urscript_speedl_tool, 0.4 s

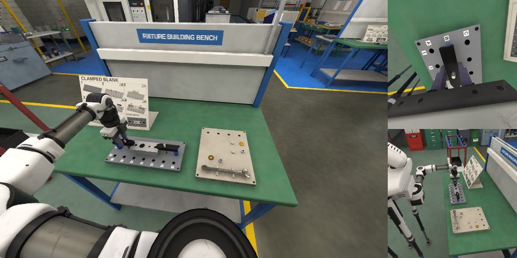R -347 486 413, 0 100 0, 14 0 99, 28. Base. Head 8 44. Camera 548, 0 70 72, 100 0 0

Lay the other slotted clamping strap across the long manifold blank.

speedl(in_tool([-0.002, -0.001, 0.008, 0.00, 0.00, 0.00]), a=5)
rq_move(158)
set_base([0.000, 0.000, 0.000])
set_head([0.00, 0.00])
